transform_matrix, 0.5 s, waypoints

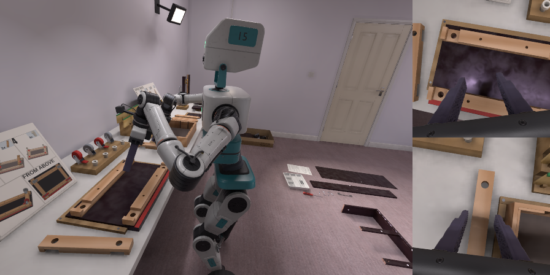R 418 -158 73, 34 -5 -94, -16 -99 -1, 52. L 427 301 160, 34 5 -94, 16 -99 0, 60. Base. Camera 173 984 569, -5 -92 -39, -100 3 6
right matrix: 0.924 -0.165 0.344 0.418 -0.156 -0.986 -0.052 -0.158 0.348 -0.006 -0.937 0.073; gripper: 0.052
left matrix: 0.929 0.158 0.336 0.427 0.148 -0.987 0.053 0.301 0.340 0.000 -0.940 0.160; gripper: 0.060
base: 0.000 0.000 0.000

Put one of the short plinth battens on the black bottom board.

right matrix: 0.928 -0.156 0.337 0.418 -0.146 -0.988 -0.056 -0.158 0.342 0.002 -0.940 0.019
